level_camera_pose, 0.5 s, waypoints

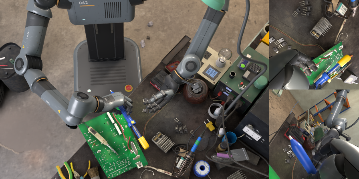R -17 1385 544, 39 90 -16, 80 -25 55, 16, tips 17 30 123, 25 62 125, 6 63 125, -13 56 121. L 97 1351 552, -82 -4 -58, 1 -100 5, 52, tips 17 -13 123, 27 -81 125, 6 -81 124, -16 -81 121. Camera 1545, 2 91 42, 100 -2 0
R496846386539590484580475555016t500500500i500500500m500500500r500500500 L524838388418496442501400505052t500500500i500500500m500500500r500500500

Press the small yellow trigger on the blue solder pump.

R490842383543589488577471557002t503528490i499483494m500491496r500497499 L511843379421489439513401502052
